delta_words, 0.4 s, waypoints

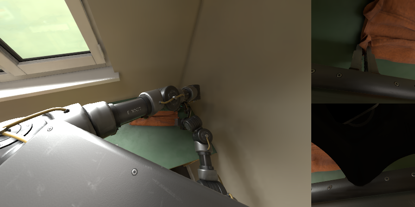R 163 694 351, -19 86 48, 98 19 4, 6. L 161 697 455, -16 99 7, -99 -15 -4, 7. Base. Head 22 53. Camera 712, 0 80 60, 100 0 0

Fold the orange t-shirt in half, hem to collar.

R left 7 up 21 away 1 tipnear 2 cw 2 tipright 11 open 1 L left 8 up 19 away 1 tipnear 4 cw 2 tipright 7 close 5 E499500
